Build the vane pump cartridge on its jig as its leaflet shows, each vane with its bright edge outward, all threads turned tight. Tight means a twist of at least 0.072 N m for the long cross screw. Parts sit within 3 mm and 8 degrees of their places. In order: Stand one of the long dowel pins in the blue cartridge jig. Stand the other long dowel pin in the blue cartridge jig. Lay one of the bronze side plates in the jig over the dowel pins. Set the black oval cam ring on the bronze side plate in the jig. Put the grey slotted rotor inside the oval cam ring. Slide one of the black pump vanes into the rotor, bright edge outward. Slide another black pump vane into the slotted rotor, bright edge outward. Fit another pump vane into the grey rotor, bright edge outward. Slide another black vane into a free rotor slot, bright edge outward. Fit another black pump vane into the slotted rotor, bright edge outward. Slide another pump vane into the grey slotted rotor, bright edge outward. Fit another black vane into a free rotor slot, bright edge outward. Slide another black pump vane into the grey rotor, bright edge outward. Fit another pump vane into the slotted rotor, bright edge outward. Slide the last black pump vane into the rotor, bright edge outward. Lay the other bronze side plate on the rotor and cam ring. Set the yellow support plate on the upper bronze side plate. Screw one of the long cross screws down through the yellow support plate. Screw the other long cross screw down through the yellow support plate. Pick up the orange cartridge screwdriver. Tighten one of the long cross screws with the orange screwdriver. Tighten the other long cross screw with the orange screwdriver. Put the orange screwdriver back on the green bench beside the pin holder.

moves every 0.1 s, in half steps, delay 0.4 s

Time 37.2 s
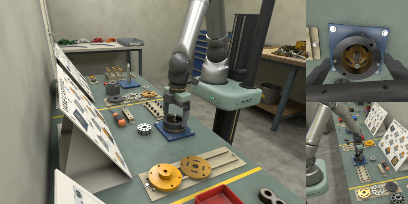C525 R522597423499600500556500417104e554466469

R438502489500538500500
R424508488500546500500
R418514486500550500500
R424524488500546500500
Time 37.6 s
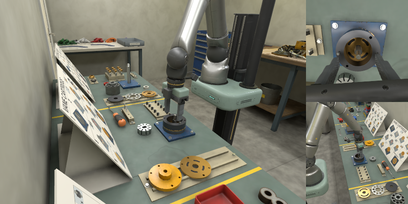C525 R516594422499600500545500410070e553467469

R436532489500540500500
R453528493500528500500
R468520496499518502500
R484512498499510502500
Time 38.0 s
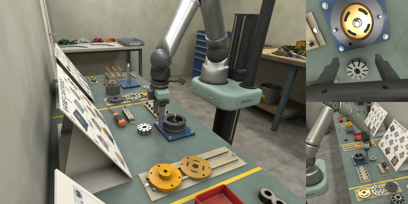C525 R501596420500600501514501401070e545474463

R496506499
R501502498
hold
hold
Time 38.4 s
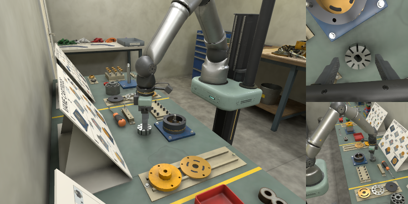C525 R491602419500600501494501400070e541480460

hold
R500506500
R498512499
R498516499
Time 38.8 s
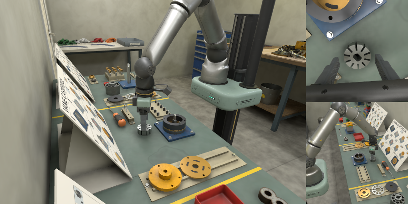C525 R491602418500600500494500400070e541480460

R500514500
R500510500
hold
R500502500
R500500500500500500460
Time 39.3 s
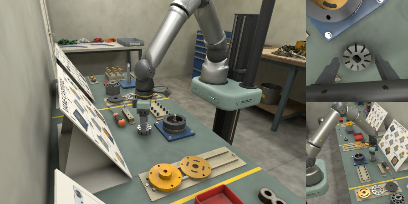C525 R491605418500600500494500400070e540482459

R500500500500500500460
R500500500500500500460
R500500500500500500490
R500500500500500500490
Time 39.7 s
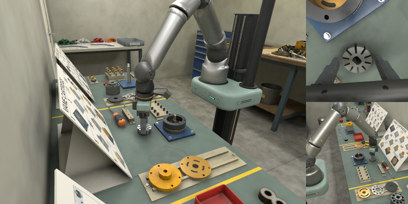C525 R491606418500600500494500400070e540482459

R500500500500500500490
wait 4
R500488500
R503474500500498500500
R509454502500486500500
R520438503500472500500
R535434506500454500500
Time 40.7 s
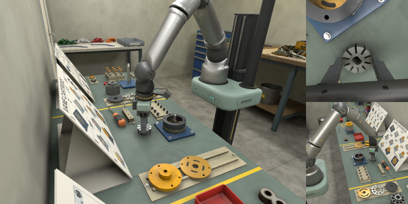C525 R491605418500600500494500400057e540482459

R550438507500436500500
R557454510500424500500
R563470512500418500500
R564486511500414500500
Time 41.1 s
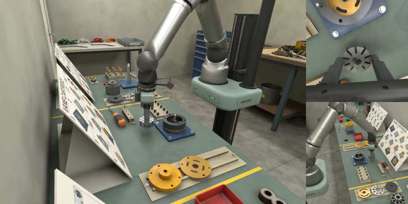C525 R496593419500600500516500401057e545474465

R564494511501414498500
R558498509501424498500
R550498507500434500500
R537498508500452500500
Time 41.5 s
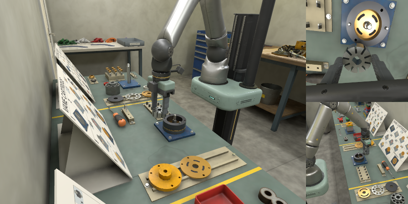C525 R510586421499600500571500430057e550466474

R524498505500470500500
R512498501500484500500
hold
R500500500
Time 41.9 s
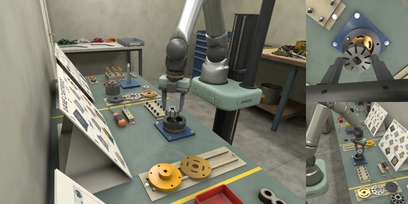C525 R521586423499600500596500472057e553463478

hold
R500498500
hold
hold
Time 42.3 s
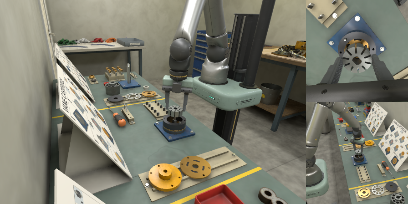C525 R522586423499600500598500479057e553463478

R500500500
R500504500
R500510500
R500516500
R500520500
R500522500
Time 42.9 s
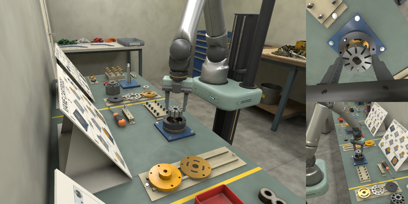C525 R522587423499600500598500479057e553463478

R500518500
R500512500
R500510500
R502512501
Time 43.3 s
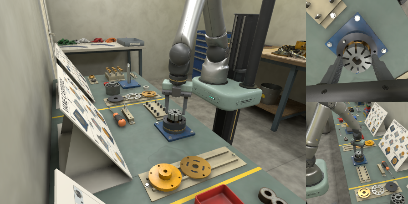C525 R522592423500600500598500479057e551465475

R500512500
R500512500
R500508500
R500504500
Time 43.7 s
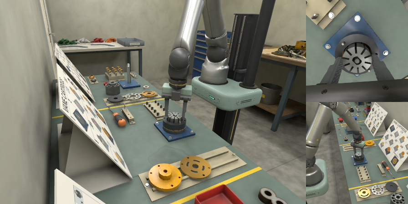C525 R522595423500600500598500479057e549466473

hold
hold
hold
R500500500500500500510
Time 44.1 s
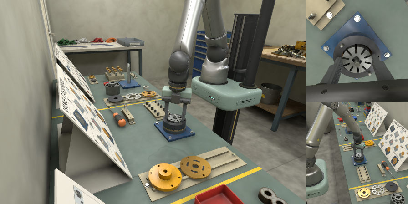C525 R522597423500600500598500479057e549467472

R500500500500500500509
hold
hold
hold
hold
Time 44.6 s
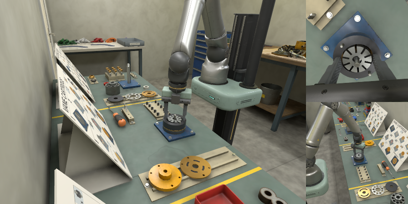C525 R522598423499600500598500479066e548467472

R500486500
R500474500
R502472501
R500476503500502500460
R495484516500506500460
R490496533500514500460
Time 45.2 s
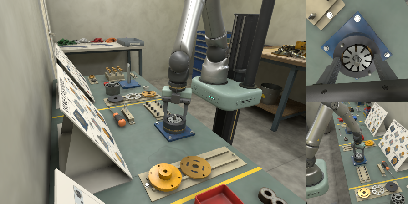C525 R522594423499600500598501479066e550466474

R481500556500526500481
R477500575500534500500
R472500591500540500500
R469500599501544498500
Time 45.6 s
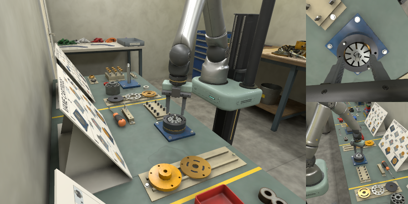C525 R522591425499600500597501476026e551463477

R468500603501546498500
R468502603500546500500
R468508603500546500500
R467518600500546500500
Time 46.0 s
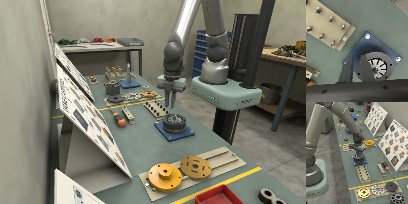C525 R516591443499600500587500450014e552460486

R472530591500542500500
R476538579503534500500
R481534558503524500500
R488526536500516500500
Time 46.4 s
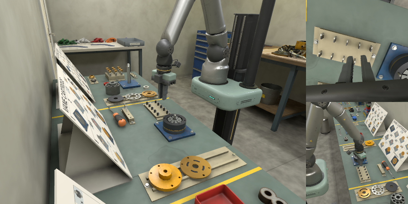C525 R510592467500600500563500422014e551458494

R495516516500508500500
R499508504
R500504500
hold
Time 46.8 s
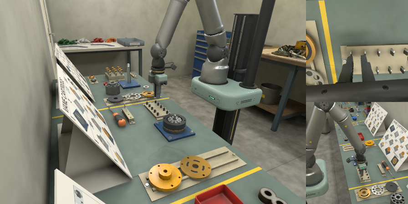C525 R505600482500600500543500410014e544461496

hold
hold
R500506500
R498510499
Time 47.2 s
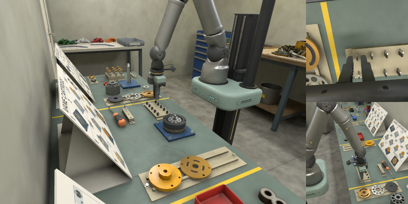C525 R505602483500600500541500409014e542462496

R498514499
R500514500
R502510501
hold
R500502500
